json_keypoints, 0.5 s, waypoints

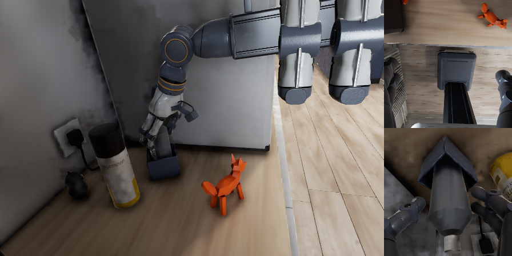R 814 -123 113, 40 -10 -91, 28 96 2, 61, tips 0 -39 145, 12 39 147, -12 39 147. L 534 129 353, 0 0 -100, 0 -100 0, 126, tips 0 75 145, 12 -74 147, -12 -74 147. Camera 560 319 384, 31 -83 -46, -95 -29 -12
{"right": {"points": [766.4, -111.0, 222.5, 803.1, -161.7, 112.3, 825.7, -83.7, 113.9], "thumb": [0.0, -39.5, 145.1], "index": [11.5, 38.6, 146.6], "middle": [-11.5, 39.1, 146.6]}, "left": {"points": [533.8, 129.2, 473.1, 533.5, 56.2, 353.1, 533.7, 202.3, 353.2], "thumb": [0.0, 75.2, 145.4], "index": [11.5, -74.1, 146.5], "middle": [-11.5, -74.1, 146.5]}}

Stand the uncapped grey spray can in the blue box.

{"right": {"points": [750.1, -106.5, 262.0, 782.9, -170.7, 151.6, 813.4, -65.6, 153.7], "thumb": [0.0, -54.3, 145.1], "index": [11.5, 53.2, 146.6], "middle": [-11.5, 51.8, 146.6]}, "left": {"points": [533.8, 129.1, 473.1, 533.7, 56.2, 353.1, 533.9, 202.3, 353.2]}}
